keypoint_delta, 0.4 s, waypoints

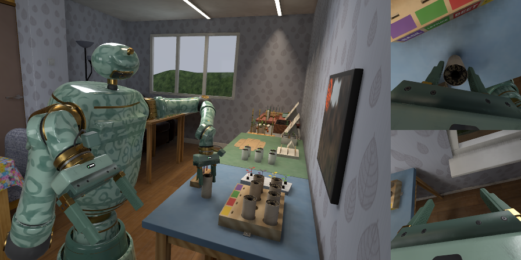R -132 259 411, 66 70 -26, -37 1 -93, 110. L 73 428 992, 9 99 -13, -84 1 -54, 55. Base. Camera 502, 1 20 98, 100 -5 0

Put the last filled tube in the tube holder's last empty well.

R500500500 L500502500512499507490499493 B500500500
